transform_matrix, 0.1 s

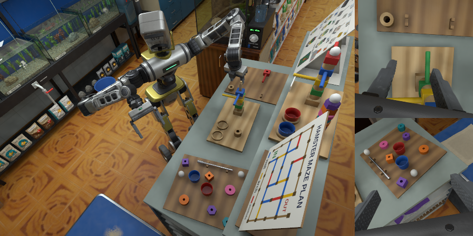R 434 -320 245, 77 0 -64, 0 -100 0, 110. L 413 237 193, -6 25 -97, 96 28 1, 53. Base. Camera 1071 -462 1010, -60 27 -75, 55 82 -16
right matrix: 0.642 0.004 0.767 0.434 0.004 -1.000 0.003 -0.320 0.767 0.001 -0.642 0.245; gripper: 0.110
left matrix: -0.268 0.961 -0.063 0.413 0.929 0.275 0.249 0.237 0.257 0.008 -0.967 0.193; gripper: 0.053
base: 0.000 0.000 0.000

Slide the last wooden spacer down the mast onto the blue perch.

right matrix: 0.642 0.004 0.767 0.434 0.004 -1.000 0.002 -0.320 0.767 0.002 -0.642 0.245
left matrix: -0.144 0.989 -0.037 0.375 0.954 0.149 0.259 0.255 0.261 0.002 -0.965 0.164
